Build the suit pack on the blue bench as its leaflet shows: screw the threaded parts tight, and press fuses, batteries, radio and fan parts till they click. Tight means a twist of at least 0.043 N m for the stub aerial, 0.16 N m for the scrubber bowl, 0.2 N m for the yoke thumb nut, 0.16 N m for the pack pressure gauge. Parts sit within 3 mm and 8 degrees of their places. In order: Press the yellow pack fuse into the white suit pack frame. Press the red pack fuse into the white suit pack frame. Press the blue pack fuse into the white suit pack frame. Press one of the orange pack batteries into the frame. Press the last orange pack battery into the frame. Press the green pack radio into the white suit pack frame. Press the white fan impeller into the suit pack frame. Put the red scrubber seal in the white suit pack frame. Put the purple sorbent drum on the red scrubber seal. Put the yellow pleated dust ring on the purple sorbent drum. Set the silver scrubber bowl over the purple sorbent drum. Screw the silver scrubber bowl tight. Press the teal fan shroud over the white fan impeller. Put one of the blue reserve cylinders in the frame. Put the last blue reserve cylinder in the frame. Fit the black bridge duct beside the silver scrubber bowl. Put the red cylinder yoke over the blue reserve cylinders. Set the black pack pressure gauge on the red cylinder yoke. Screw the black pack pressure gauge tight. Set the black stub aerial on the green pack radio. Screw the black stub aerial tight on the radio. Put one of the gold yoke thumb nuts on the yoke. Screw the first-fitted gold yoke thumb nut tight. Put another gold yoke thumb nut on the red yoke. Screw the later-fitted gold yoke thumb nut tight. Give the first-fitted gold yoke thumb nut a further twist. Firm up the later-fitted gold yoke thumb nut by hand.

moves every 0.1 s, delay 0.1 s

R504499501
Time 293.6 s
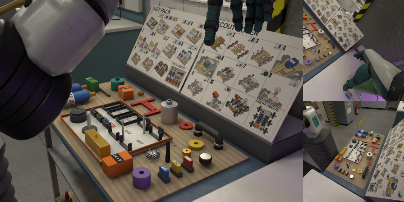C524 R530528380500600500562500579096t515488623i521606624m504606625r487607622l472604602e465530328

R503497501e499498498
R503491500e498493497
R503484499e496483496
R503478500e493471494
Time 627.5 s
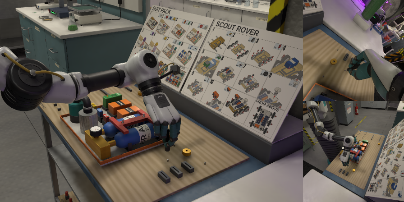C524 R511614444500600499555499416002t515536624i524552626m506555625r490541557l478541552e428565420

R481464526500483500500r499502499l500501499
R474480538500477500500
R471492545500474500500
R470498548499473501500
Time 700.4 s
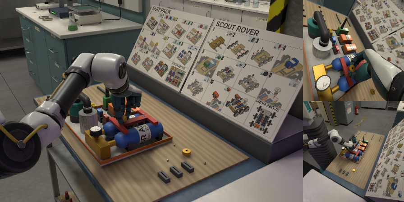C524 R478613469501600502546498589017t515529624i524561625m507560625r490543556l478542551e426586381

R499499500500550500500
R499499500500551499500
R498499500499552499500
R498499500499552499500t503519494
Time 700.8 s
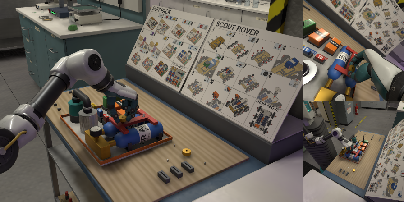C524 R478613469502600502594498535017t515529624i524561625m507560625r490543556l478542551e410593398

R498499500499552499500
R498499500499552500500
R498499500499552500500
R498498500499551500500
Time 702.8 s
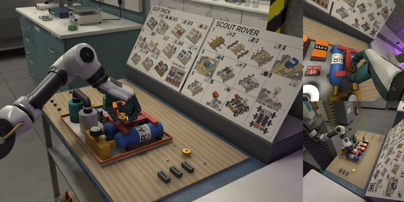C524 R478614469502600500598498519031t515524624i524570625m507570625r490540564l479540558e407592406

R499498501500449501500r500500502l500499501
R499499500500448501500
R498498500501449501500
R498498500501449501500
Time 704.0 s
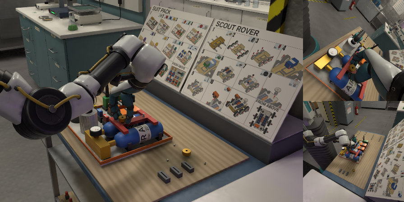C524 R478613469501600500424500565030t515524624i524570625m507570625r490541566l479539559e443573397

R497497500500483501500
hold
hold
hold
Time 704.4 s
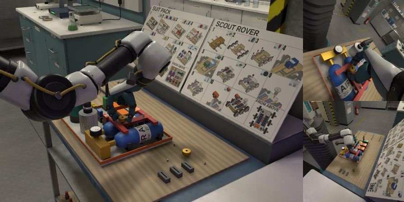C524 R477613469500600501411500545030t515524624i524570625m507570625r490541566l479539559e443570408

hold
R498498500499501500500t500505500i500495500m500495500
R499498500
R499498500500502499500i500495500m500495500
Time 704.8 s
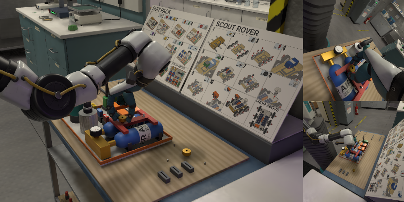C524 R477613469500600500411500546026t515527624i524567625m507567625r490541566l479539559e443570408

Rt500499500i500495500m500495500
R498498499500502500500i500495500m500495500
R499498499500505500500i500494500m499500500
R499499499500522500500t500508499i499497499m499497499
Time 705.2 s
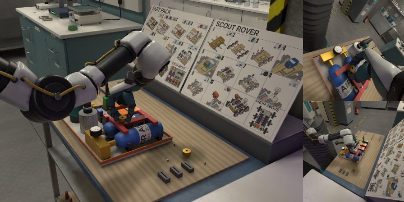C524 R477613469500600500413500548021t515526624i524562626m507563626r490541566l479539559e443570407

R500499499500540500500t501516496i498494497m499494497r500500497l501501498
R500499498500549500500t502521494i498491496m500491496
R499498499501551499500m500491496r500500497l501500497
R498498500501551499500t502517495r500500497l500500498
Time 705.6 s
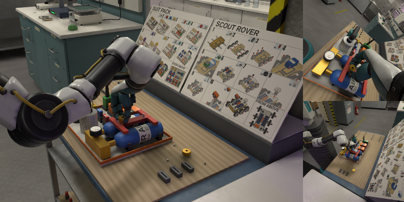C524 R478613469500600499453501588017t514531624i524562625m506563625r490541563l479540558e442574392

R498498500501551500500i498489497l500500498
R498498500501551500500r500500497l500500498
R498498501500551499500m500490496l501501498
R499498501500551499500t504517495r500501497l501501498
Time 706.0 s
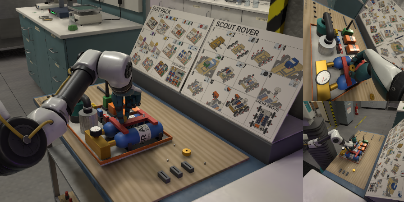C524 R477613469499600500534500594016t514530624i525561625m506563625r490540560l479540554e430584380

R499498500500552499500
R499498500500551500500t504517494i497491496r500501498l500500498
R499498500499551500500
R499498500499552499500
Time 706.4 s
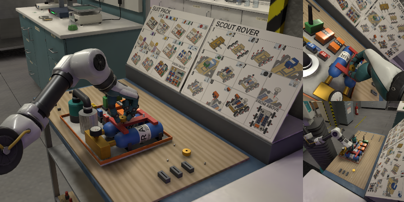C524 R477613469499600501584501554017t515530624i524562625m506562625r490541558l479540552e416591391

R498498500499551499500m500491496r499501499l500501499
R498498500499552499500
R499498500499551500500
R499498500499551500500
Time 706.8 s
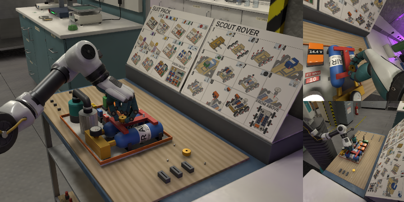C524 R477614469500600501598501482017t515530624i524562625m506562625r490542557l478541551e406591410

R498497500499548500500
R498497500499531499500
hold
R498497500500502500500
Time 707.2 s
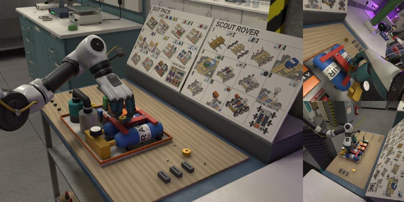C524 R477614469500600500575500433017t515530624i523561625m506562625r490542557l478541551e409584424

hold
Rt502514496i499493498m499493497r500501499
R499497500500499500500t500505499i500498499m500498499r500500499
Rt500499500i500501500m500501500r500499500
R499498500500498500500t500497500i500503500m501503500r500500501
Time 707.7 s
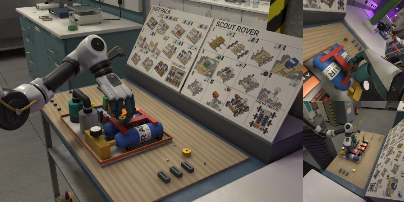C524 R477613469500600500575500433018t515530624i524562625m506562625r490543556l478541551e409583425

R499498500500495500500t500495500i499504500m500504500
R499498500500478500500
R499499499500460500500t500498500i500502500m500503500l500500501
R498499498500451500500i500502500r500500503l501498502
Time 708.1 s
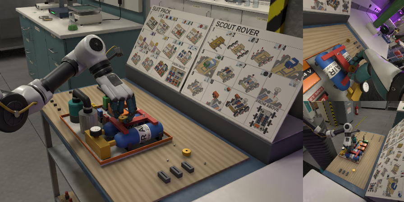C524 R478613469499600500584501445026t515525624i523566625m506567625r490542557l478541551e408585422

R498498499501449499500m500502500r500500504l500498505
R498498500501449499500i500502500r500500504l500499503
R499499500500450500500r500498506l500500502
R499498500500450500500r500498504l500500502
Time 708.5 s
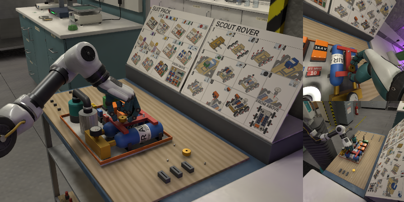C524 R477613469500600500599500515029t515524624i523568625m506569625r490542561l478539555e408592405

R499498500501449500500r500498503
R498499500501449501500r500500502
R498499500500449501500r500500501l501500502
R499498500500449501500
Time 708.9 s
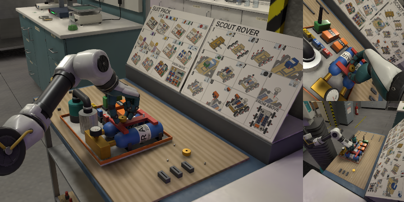C524 R477613469500600499562500578030t515524624i523569625m506569625r490540565l478539557e421589386

R499498500501449501500
R499498500501450501500l500500501
R499498500500450501500
R500498501500449501500
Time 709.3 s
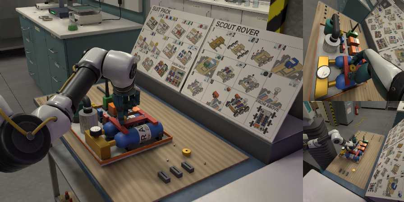C524 R477614469501600499483501598030t515524624i523569625m506569625r490540566l479539559e439577383

R500498501500449501500
R499498500500449501500
R498497500500452501500
R497497500499470501500
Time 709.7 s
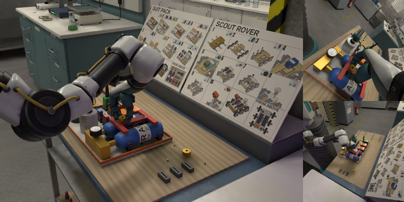C524 R478614469501600500426501567030t515524624i523569625m506569625r490540566l478539559e443573399

R497497500499489501500
hold
hold
hold
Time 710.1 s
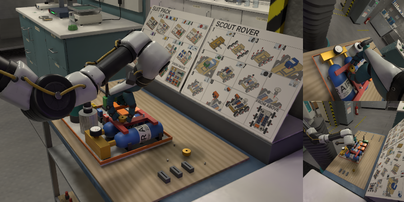C524 R477613469500600500411500545030t515524624i523569625m506569625r490540566l478539559e443570408

hold
R499499500
hold
hold
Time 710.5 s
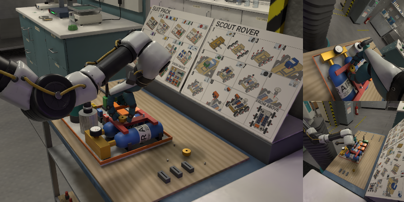C524 R477614469500600500411500545030t515524624i523569625m506569625r490540566l478539559e443570408

R499498499
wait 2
Rt500504500i500496500m500495500
R499498500500501500500
R498498500500502500500m500495500
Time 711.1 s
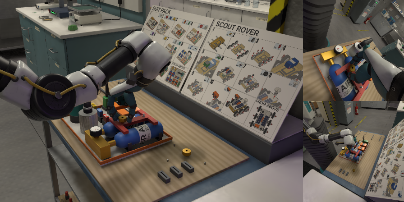C524 R478614469500600500411500546024t515527624i523566625m506566625r490540566l478539559e443570408

R498498499500502500500t500503500i500496500m500495500
R498498499500502500500t500499500m500495500
R499498499500505500500i500496500m500500499
R499499499500522499500t501504499i500499500m500498499
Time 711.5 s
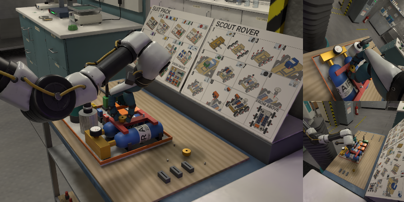C524 R477613469500600500413500549021t514527624i524563625m506563626r490540566l478539559e443570407

R499499499500540499500t501512498i499496499m500494498r500500498l500500498
R499498499500549500500t502519495i499493498m499490497r500500497l501500497
R499498499501551500500t502519495i499491497m499489496r500500497
R499499500501552500500t502518494i498490497m499488495r500500497l501501498
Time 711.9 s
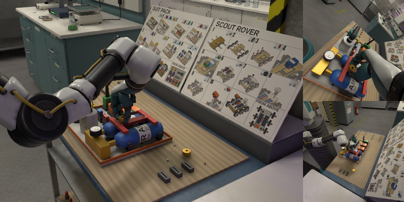C524 R478614469500600499453501588017t515530624i524563625m506563626r490540564l479539557e442574392

R498499500500551500500i498489496r500500497l501501498
R498498501500550500500l500500498
R498498501500550499500r500500497l500500498
R499498501500551499500
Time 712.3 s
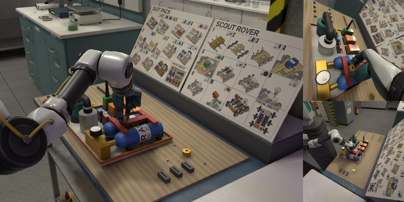C524 R478614469499600499525501597016t514530624i524562625m505561625r490540561l479540554e434581380

R499498500500551499500t503519494i498491497r500501497l500501498
R499498500500552499500
R499498501499552499500
R499498501499551499500r500501499l500501499
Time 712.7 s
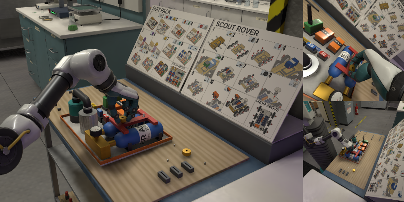C524 R477614469499600501589500545016t514530624i524562625m505561625r490541558l479541552e412592396

R499498501499551500500
R499498500499550500500
R499498500499550500500r499501499l500500499
R499498501499551500500
